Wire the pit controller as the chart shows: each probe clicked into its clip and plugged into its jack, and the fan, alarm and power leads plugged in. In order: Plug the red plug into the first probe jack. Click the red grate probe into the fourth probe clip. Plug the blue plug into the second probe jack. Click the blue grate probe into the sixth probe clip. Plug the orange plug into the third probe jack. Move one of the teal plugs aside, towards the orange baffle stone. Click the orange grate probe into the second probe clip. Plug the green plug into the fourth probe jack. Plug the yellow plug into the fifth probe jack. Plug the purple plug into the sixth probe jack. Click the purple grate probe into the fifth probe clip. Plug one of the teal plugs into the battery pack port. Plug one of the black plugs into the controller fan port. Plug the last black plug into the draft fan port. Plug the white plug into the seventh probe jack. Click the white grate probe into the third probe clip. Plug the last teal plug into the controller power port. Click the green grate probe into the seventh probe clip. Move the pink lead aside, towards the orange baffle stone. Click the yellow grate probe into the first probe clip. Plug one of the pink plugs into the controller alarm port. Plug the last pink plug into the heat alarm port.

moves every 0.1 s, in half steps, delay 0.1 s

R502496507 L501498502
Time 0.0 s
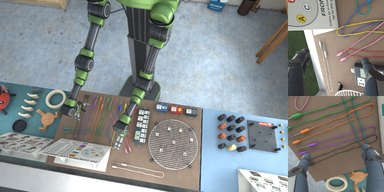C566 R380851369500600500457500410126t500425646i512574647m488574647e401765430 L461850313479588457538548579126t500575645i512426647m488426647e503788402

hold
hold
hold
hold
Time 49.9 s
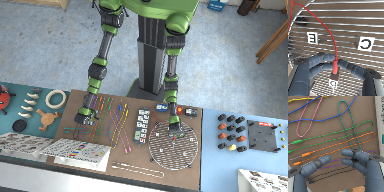C566 R404859356500600500458500409022t500480630i512519631m488519631e424771416 L563868324481598503597519483005t500511628i512490630m488488630e554813412

L496494483
L496494483499500498500
L496494483499500498500
L496494483
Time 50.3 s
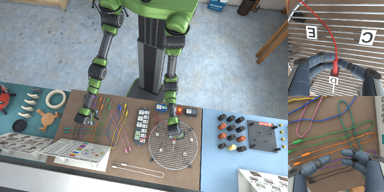C566 R404859356500600500458500409022t500480630i512519631m488519631e424771416 L562868321484599503597516483005t500511628i512490630m488488630e553812410

L496494484
hold
L498494485
hold
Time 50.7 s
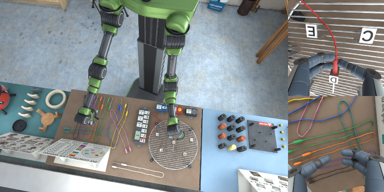C566 R404859357500600500458500409022t500480630i512519631m488519631e424771416 L562868321485599503597516483005t500511628i512490630m488488630e553812409

hold
L499496496t500490493i500508495m500509495
L501498502t500498497i500501498m500503498
L501498504500498500500t500506501i500494500m500495500
Lt500509502i500491501m500493501
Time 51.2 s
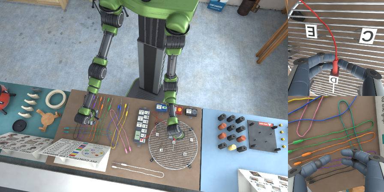C566 R404859357500600500458500409022t500480630i512519631m488519631e424771416 L562868321485599502597516483006t500512628i512489630m488488630e553812409

Lt500510502i500490501m500493500
Lt500506501i500494501m500495500
Lt500502500i500498500m500498500
hold
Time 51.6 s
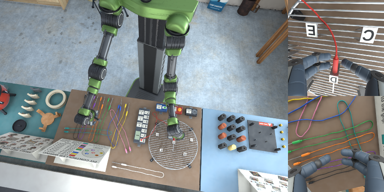C566 R404859356500600500458500409022t500480630i512519631m488519631e424771416 L562868321485599502597516484024t500521630i512480631m488481630e553812409

hold
R491492479487510509500 L500476502
R482486448473520516500 L498450500498500501500
R479478422459536524500 L492422498491504504500
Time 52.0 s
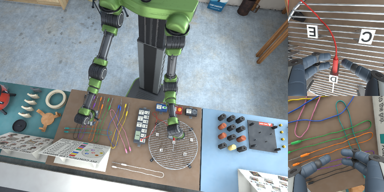C566 R403859355499600499457499410022t500480630i512519631m488519631e424772417 L562867321485599503597516484023t500521629i512480631m488480631e553812409

R477472412447550530500 L485404496483508508500
R484462419441562530500 L476394496474512514500
R495448439436570523500 L468388498463518522500
R508436463434576514500 L461386498454522527500
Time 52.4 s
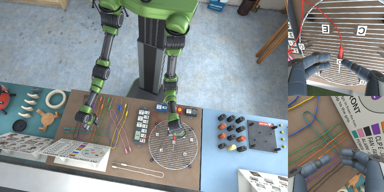C566 R399854339478594473437466430022t500480630i512519631m488519631e427783423 L560851320480598493596518478023t500521629i512480631m488480631e553813411

R527426499435580502500 L457380506446526534500
R542424529440578493500 L458374512443528537500
R544436544454564488500 L458370518443530537500
R536454544468544488500 L461376523447528536500
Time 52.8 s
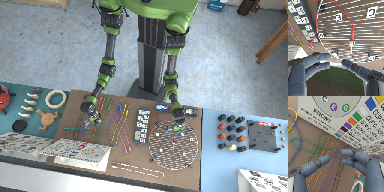C566 R403843338461581457417448478022t500480630i512519631m488519631e434800438 L553832319461587470587525458023t500521629i512480631m488480631e554816420

R521474530482524491500 L470400521458524528500
R511490515491512496500 L479430517470516521500
L487460509482510512500
hold
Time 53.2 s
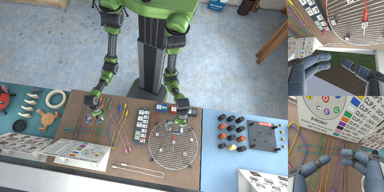C566 R407839343458578454413451496022t500480630i512519631m488519631e438807448 L548816322444572458577526442023t500521629i512480631m488480631e555818427

hold
hold
hold
R499498504
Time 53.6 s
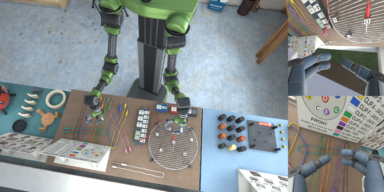C566 R407839342458578454413451496022t500480630i512519631m488519631e438808448 L547815322443570457576526440023t500521629i512480631m488480631e555818428

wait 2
R497498503
hold
L500498502
R499498504
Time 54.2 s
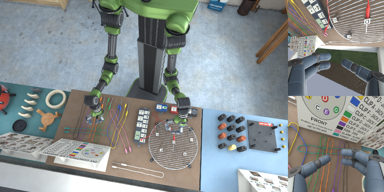C566 R406839343458578454413451496022t500480630i512519631m488519631e438808448 L547815322443570457576526440023t500521629i512480631m488480631e555818428

hold
R499498504
hold
B502497506
B507489520
B514479537
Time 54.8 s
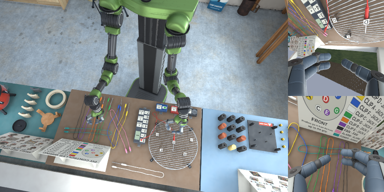C566 R408838341459578453413451495022t500480630i512519631m488519631e438808448 L549815322443570456577526441023t500521629i512480631m488480631e555818429

B520472551
B523468559
B523468559
B520473551
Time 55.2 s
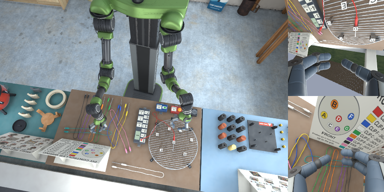C566 R416839324467578448415451482022t500480630i512519631m488519631e431807435 L559815327451570448585526454023t500521629i512480631m488480631e550818433

B514481536
B506491518
hold
hold
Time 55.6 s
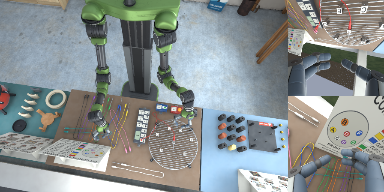C566 R423839314472579445417452474022t500480630i512519631m488519631e427808425 L564815330456570444589526462023t500521629i512480631m488480631e546818435

hold
hold
hold
hold
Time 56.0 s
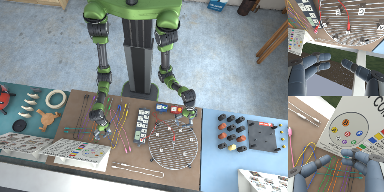C566 R424838315471578445417451474022t500480630i512519631m488519631e428808425 L566815331455570444589526462023t500521629i512480631m488480631e546818435

hold
hold
hold
hold
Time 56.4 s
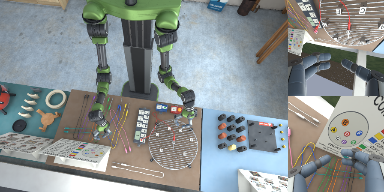C566 R424839315471578445417451474022t500480630i512519631m488519631e428808425 L565815330455570444589526462023t500521629i512480631m488480631e546818435

hold
hold
R498502501 L498500501
R499512504e500512498 L499510504e500512498
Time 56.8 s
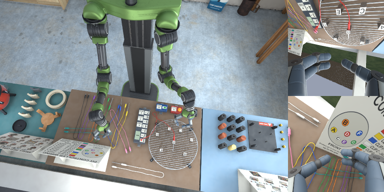C566 R424839315471578445417451474022t500480630i512519631m488519631e428808425 L565815330455570444589526462023t500521629i512480631m488480631e546818435

R499528504e500528498 L499528504e500530498
R499546504e500544498 L499546504e500546500
R500560502e500552500 L500562502e499554504
R500564502e500554500 L500564502e499556504
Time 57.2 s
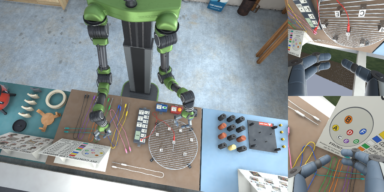C566 R424844315471578445417451474022t500480630i512519631m488519631e428811425 L565820331455570444589526462023t500521629i512480631m488480631e546822436

R500562502e500554500 L500562502e500556502
R500556502e500554498 L499556504e500556500
R500554502e500554498 L499552504e500556498
R500552502e499554498 L499550504e501556496
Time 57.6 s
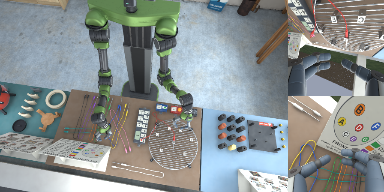C566 R424854315471578445417451474022t500480630i512519631m488519631e428820425 L565831331455570444589526462023t500521629i512480631m488480631e545831436

R500544502e499554496 L500544502e502554492
R500528502e500542494 L500530502e502542490
hold
hold
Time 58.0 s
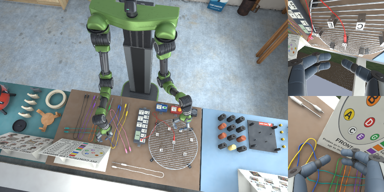C566 R424861315471578445417451474022t500480630i512519631m488519631e428829425 L565837331455570444589526462023t500521629i512480631m488480631e546840436

R499500504
hold
hold
hold
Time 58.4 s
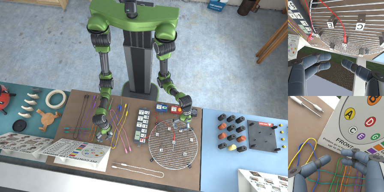C566 R424861315471578445417451474022t500480630i512519631m488519631e428830425 L565838331455570444589526462023t500521629i512480631m488480631e546841435

R506504526501506494500
R514510557505514489500
R526516600509524482500
R536522631512532476500
R541526653518536471500
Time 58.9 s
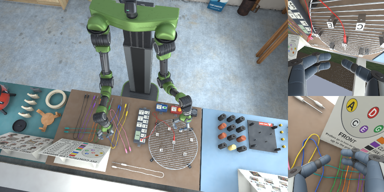C566 R426862322472581448413456478022t500480630i512519631m488519631e428833430 L565838330455570444589526462023t500521629i512480631m488480631e546841435

R544526660520538470500
R543528664524538469500
R543528664528536470500
R543526664532536471500
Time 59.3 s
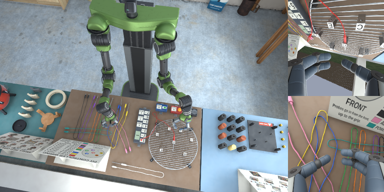C566 R432867347476589462404472494022t500480630i512519631m488519631e429840449 L565838331455570444589526462023t500521629i512480631m488480631e546841435

R543526664534536472500
R544524660538536475500
R540524651539532477500
R533518622534526482500
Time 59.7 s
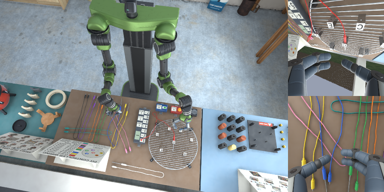C566 R439871373485597483401487510022t500480630i512519631m488519631e429843466 L565838331455570444589526462023t500521629i512480631m488480631e546841435

R522514590524520486500
R513508553515512491500
R506504526
hold
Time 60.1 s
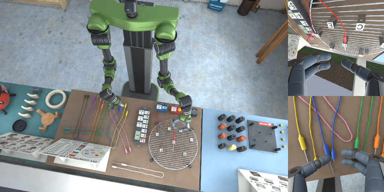C566 R444874390493600500402493520022t500480630i512519631m488519631e429843477 L565838331455570444589526462023t500521629i512480631m488480631e546841435

hold
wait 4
R501500502
hold
hold
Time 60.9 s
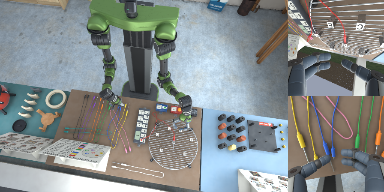C566 R444874391493600501402493521022t500480630i512519631m488519631e429843477 L565838331455570444589526462023t500521629i512480631m488480631e546841435

hold
R497504495
R495510488
R491520477
R491528471502500500500
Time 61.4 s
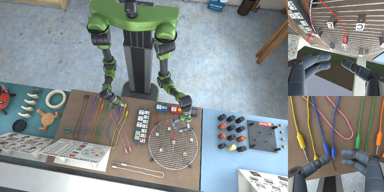C566 R444875391493600501402493521022t500480630i512519631m488519631e429843477 L565838331455570444589526462023t500521629i512480631m488480631e546841435

R490536468
R490540473
R492540482
R496538493
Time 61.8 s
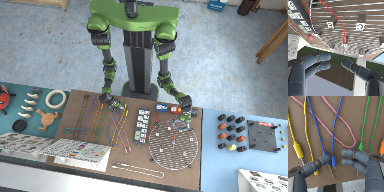C566 R443880386493600502402493521022t500480630i512519631m488519631e429843472 L565838331455570444589526462023t500521629i512480631m488480631e546841435

R500528506
R502516515
R504506524
R505504530
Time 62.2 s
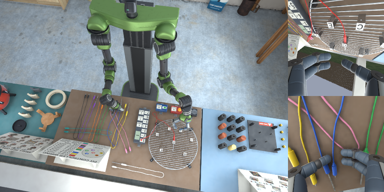C566 R442885385493600502403493521021t500481629i512519631m488519631e429843473 L565838331455570444589526462023t500521629i512480631m488480631e546841435

R506500533500500500500
R506500533t500498501
R505498528
R504498524t500498502
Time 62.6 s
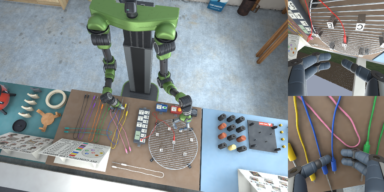C566 R443885389493600502403493521021t500481629i512519631m488519631e429843477 L565838331455570444589526462023t500521629i512480631m488480631e546841435

hold
R502498509
hold
hold
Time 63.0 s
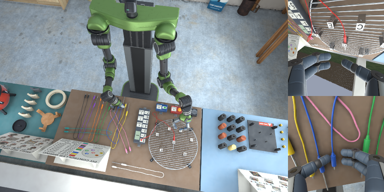C566 R444885392493600502403493521022t500480630i512519631m488519631e429843480 L565838331455570444589526462023t500521629i512480631m488480631e546841435

hold
hold
R501500504500502500500
R501498504500506500500t500499500
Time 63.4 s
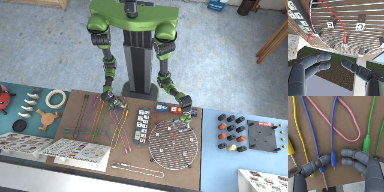C566 R444885392493600502403493521022t500480630i512519631m488519631e429843480 L565838331455570444589526462023t500521629i512480631m488480631e546841435

R501502504
R501504502
R501510502
R499514504
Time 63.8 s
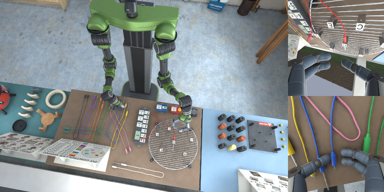C566 R444885392493600502403493523023t500479630i512519631m488519631e429843480 L565838331455570444589526462023t500521629i512480631m488480631e546841435

R499514504
hold
R497512503t500497502
hold
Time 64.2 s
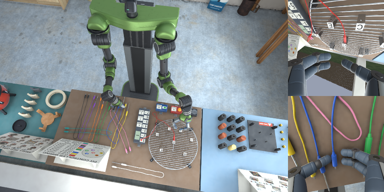C566 R445885392494600502403494524021t500481628i512519631m488519631e429843481 L565838331455570444589526462023t500521629i512480631m488480631e546841435

Rt500496503
Rt500496504
R497512503t500502503i500494500m500494500
R497514503t500502502
R497516505t500502502
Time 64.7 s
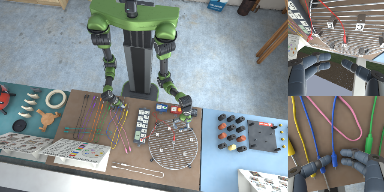C566 R445885392494600501403494524018t500482628i512517631m488517631e429843481 L565838331455570444589526462023t500521629i512480631m488480631e546841435

Rt500502502i500494499m500494499
Rt500502502i500494499m500494499
Ri500495500
Rt500497503i500495500m500500501
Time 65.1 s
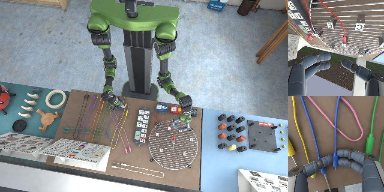C566 R445886392494600501403494524007t500486627i512510630m488511630e429843481 L566838331455570444589526462023t500521629i512480631m488480631e546841435

Rt500499501i500499499m500499499
Rt500504499i500496497m500495497
Rt500509495i500493495m500491495
Rt500510495i500492495m500491495
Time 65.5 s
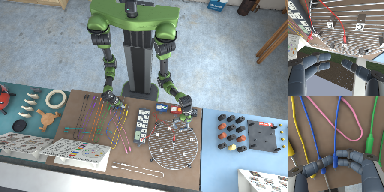C566 R445886392494600502403494524005t500486626i512508629m488509629e429843481 L565838331455570444589526462023t500521629i512480631m488480631e546841435

Rt500509496
hold
Rt500508497
L498498501
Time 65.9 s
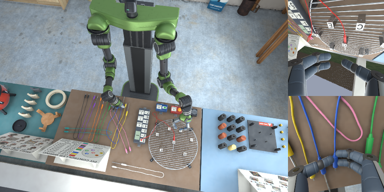C566 R445886392494600502403494524003t500488625i512508628m488509629e429843481 L565838331455570444589526462023t500521629i512480631m488480631e546841435

R497506503
R499482504
R502454499496496499500
R524426471477476492500
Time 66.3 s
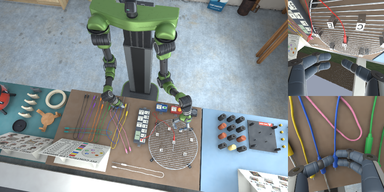C566 R445885392494600502403493524004t500488626i512508629m488509629e429843481 L565838330455570444589526462023t500521629i512480631m488480631e546841435

R549414438456452485500
R575420410439432480500
R588432390427422477500
R597446380424420476500
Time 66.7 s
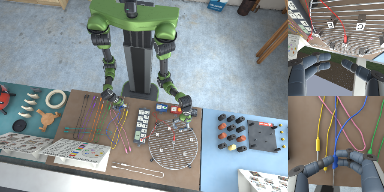C566 R451874384502599483400502504004t500488626i512508629m488509630e429843477 L565837331455570444589526462023t500521629i512480631m488480631e546841435

R598456375422424474500
R601462371423428472500
R602466369423434472500
R604470370421440469500
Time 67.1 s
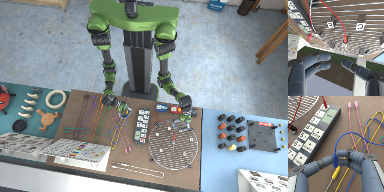C566 R470865361533579448411507454004t500488626i512508629m488509630e430843467 L565838330456570444589526462023t500521629i512480631m488480631e546841435

R606474370422448466500
R605478372422454459500
R604480376421460453500
R588492397429470447500
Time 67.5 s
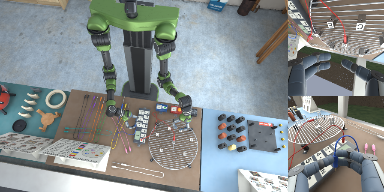C566 R486861342560549437428499431004t500488626i512508629m488509630e431841451 L565838330456570444589526462023t500521629i512480631m488480631e546841435

R570504421440480443500
R540522450458488456500
R515534473
R502530490488500489500
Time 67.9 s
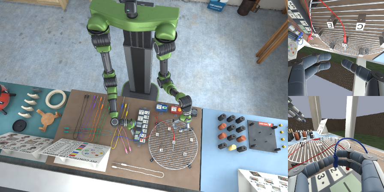C566 R500860327578506437438493422004t500488626i512508629m488509630e434834432 L565838330456570444589526462023t500521629i512480631m488480631e546841435

R499520498
hold
hold
R500500502500500502500
